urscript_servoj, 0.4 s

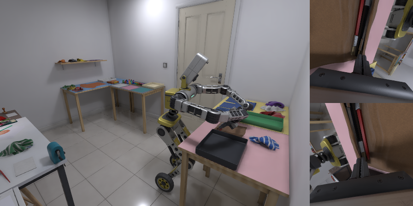R joints 84 15 -94 72 -55 100 -22, 375 -31 807, -66 10 -75, 73 -13 -67, 2. L joints 93 22 -108 70 124 -108 -52, 402 146 813, -66 10 -74, -73 13 67, 2. Torso joints 278. Base. Camera 482 -1255 1429, -49 81 -34, 86 51 -2
servoj([1.4676, 0.2678, -1.6440, 1.2586, -0.9672, 1.7463, -0.3879]) # right
rq_move(251) # right
servoj([1.6209, 0.3783, -1.8866, 1.2165, 2.1717, -1.8929, -0.9147]) # left
rq_move(251) # left
set_torso([0.278])
set_base([0.000, 0.000, 0.0000])

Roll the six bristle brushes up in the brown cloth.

servoj([1.4552, 0.2477, -1.6508, 1.2005, -0.9800, 1.7587, -0.4260]) # right
rq_move(255) # right
servoj([1.6012, 0.3492, -1.8884, 1.1542, 2.1567, -1.9015, -0.9466]) # left
rq_move(255) # left
set_base([0.000, 0.000, -0.0003])
